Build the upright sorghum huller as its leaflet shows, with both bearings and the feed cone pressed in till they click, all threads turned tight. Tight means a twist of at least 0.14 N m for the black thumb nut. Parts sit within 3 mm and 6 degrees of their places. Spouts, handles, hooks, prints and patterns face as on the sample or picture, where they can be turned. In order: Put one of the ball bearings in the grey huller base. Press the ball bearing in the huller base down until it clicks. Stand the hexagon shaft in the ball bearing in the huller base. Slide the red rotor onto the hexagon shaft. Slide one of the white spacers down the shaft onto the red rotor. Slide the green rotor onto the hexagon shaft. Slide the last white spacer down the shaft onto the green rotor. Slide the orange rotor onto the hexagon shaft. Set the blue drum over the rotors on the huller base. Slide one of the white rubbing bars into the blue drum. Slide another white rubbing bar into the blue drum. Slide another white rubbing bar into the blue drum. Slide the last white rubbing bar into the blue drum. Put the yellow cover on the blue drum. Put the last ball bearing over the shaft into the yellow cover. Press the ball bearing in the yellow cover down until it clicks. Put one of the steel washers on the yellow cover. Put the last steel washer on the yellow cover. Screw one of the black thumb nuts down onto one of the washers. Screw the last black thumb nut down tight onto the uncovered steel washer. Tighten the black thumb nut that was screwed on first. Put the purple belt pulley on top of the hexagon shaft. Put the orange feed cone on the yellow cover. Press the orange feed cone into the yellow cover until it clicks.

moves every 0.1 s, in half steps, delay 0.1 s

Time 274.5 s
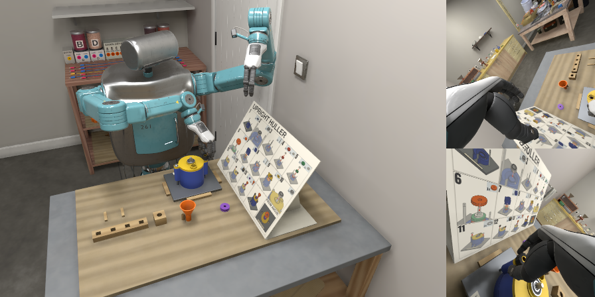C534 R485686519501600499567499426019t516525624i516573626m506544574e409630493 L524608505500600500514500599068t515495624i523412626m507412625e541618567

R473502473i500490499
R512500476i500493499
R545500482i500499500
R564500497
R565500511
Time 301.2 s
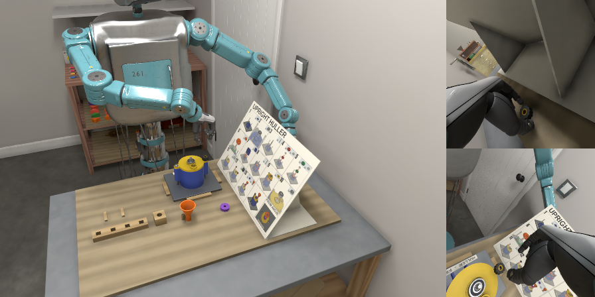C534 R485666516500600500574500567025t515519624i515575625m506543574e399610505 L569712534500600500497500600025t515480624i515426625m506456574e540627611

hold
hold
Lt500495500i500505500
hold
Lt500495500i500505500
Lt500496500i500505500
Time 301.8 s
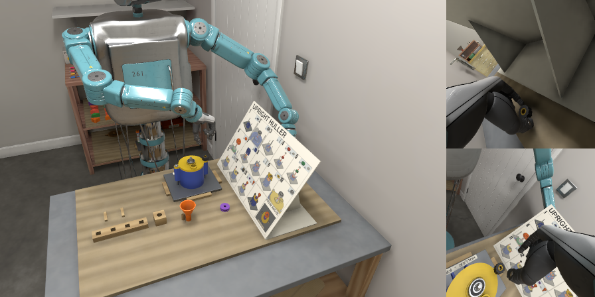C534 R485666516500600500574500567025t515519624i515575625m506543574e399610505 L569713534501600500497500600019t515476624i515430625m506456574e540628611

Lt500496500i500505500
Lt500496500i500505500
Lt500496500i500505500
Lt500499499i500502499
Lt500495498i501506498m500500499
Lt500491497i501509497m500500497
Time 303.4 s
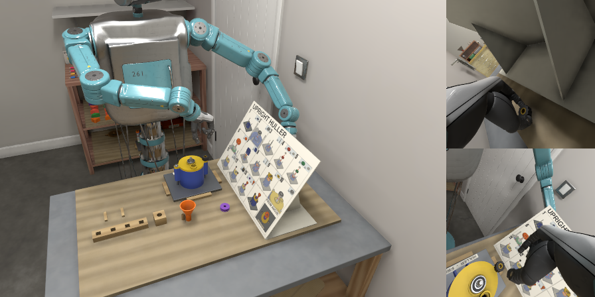C534 R483663514500600500574500567025t515519624i515575625m506543574e398609504 L569709534501600500497500600011t515472624i515435625m507456565e541626612

R449432447500512500500 L502396490
R444426442500514500500 L503386486m500499498
R440424441500514500500e439454471 L506382485
R440422441500516500500 L506382483
R442422439500516502500 L506382483
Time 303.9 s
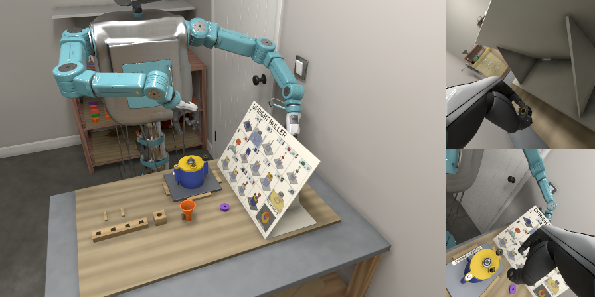C534 R469645500501600500582500558025t515519624i515575625m506543574e383600496 L570681531501600500497500600012t515472624i515435625m507455562e546612618

R442422439500516502500 L506382483e509462498
R442422439500514500500 L506382481e508462492
R442422441500514500500 L505384481e505474487
R440424441502516500500 L496386481e505480481
R442424441501516502500 L485388478e504480476
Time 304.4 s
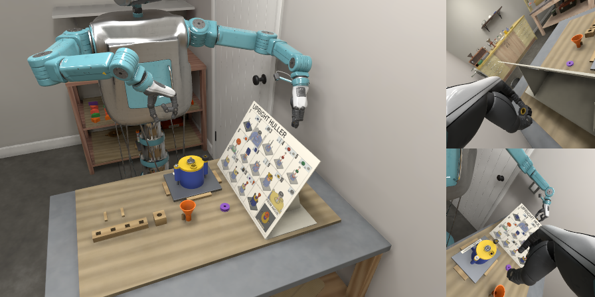C534 R453624484501600499589500546025t515519624i515575625m506543574e368590493 L571650526500600500497500600012t515472624i515435625m507455562e548603618

R447430445500512502500 L464396477e504480476
R454438450500508500500 L444412477e503480480
R465454463 L421440477502496500500
R478472479500502500500 L404466480502492500500
R492488490 L391492483500488500500
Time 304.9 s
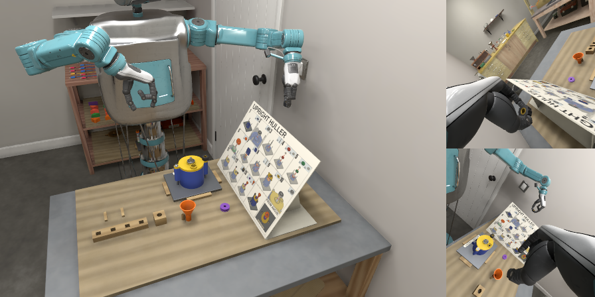C534 R441609472501600500592499538025t515519624i515575625m506543574e362581494 L557628520500600500495500600012t515472624i515435625m507455562e549598613

R499496498 L386506486500484500500
L382514487500482502500
L382518487500480502500
L384524487500480502500e495512452
L386526488500480502500
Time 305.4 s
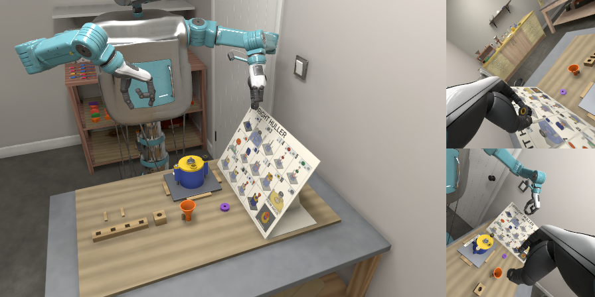C534 R441608471500600500593500538025t515519624i515575625m506543574e362581494 L527630517501600500480500598012t515472624i515435625m507455562e548600608

L385528490500482502500
L385530492500482500500
L385532492500482500500
L387536490500480502500
L390544489500480502500
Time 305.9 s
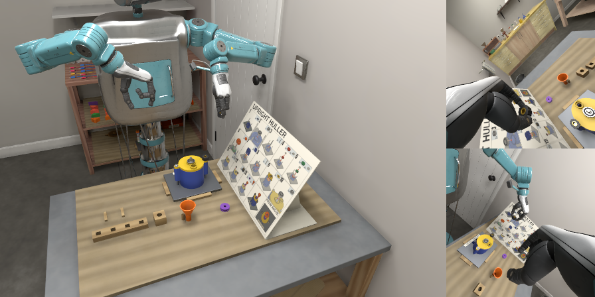C534 R441608471500600500593500538025t515519624i515575625m506543574e362581494 L497638514500600500464500593012t515472624i515435625m507455562e543607588

L395552486500482500500e434538406
L401560483500482500500e427538415
L408570481500482500500e424544429
L419582479500482500500e422552445
L429590477500484500500e427552462
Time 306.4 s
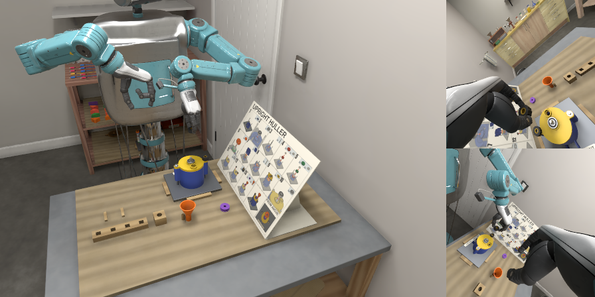C534 R441608471500600500593500538025t515519624i515575625m506543574e362581494 L471654510500600500449500586012t515472624i515435625m507455562e525617565

L441594478500488502500e438550477
L454590477500492502500e447542488
L470574481e464532494
L480550487
L489528493
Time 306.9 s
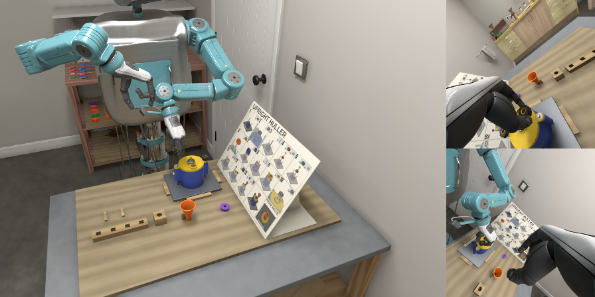C534 R441608471500600500593500538025t515519624i515575625m506543574e362581494 L459675505500600501442499581012t515472624i515435625m507455562e510629559

L495514497
hold
hold
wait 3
L500502500
L500506500
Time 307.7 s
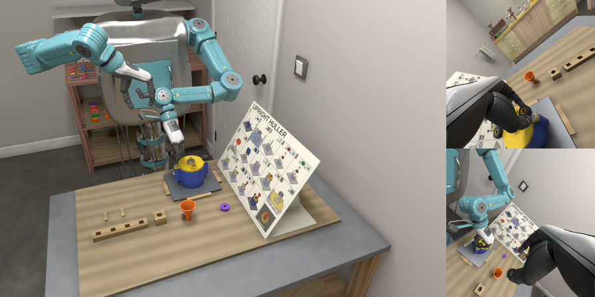C534 R441608471500600500593500538025t515519624i515575625m506543574e362581494 L458678504500600500442500581012t515472624i515435625m507455562e508631559

L500510500498500500500
L500512500
L502512500498500500500
L502512500
L500512500498500500500
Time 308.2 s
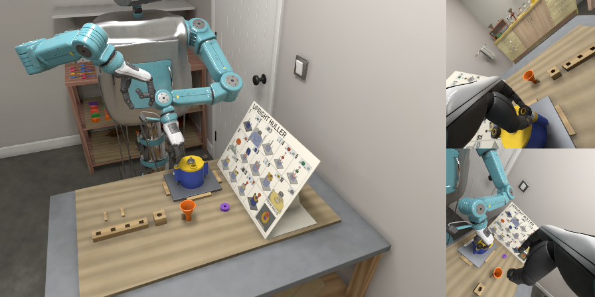C534 R441608471500600500593500538025t515519624i515575625m506543574e362581494 L458681504500600499442501581012t515472624i515435625m507455562e508632559

L500512500
L500510500498500500500
L500510500
L500510500
L500508500
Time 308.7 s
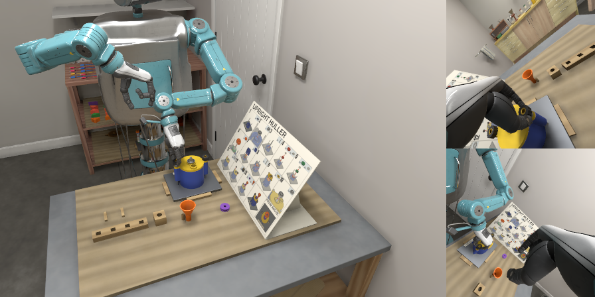C534 R441608471500600500593500538025t515519624i515575625m506543574e362581494 L458684504500600498442502581012t515472624i515435625m507455562e508633560

L500506500
L500506500
hold
L500500500
hold
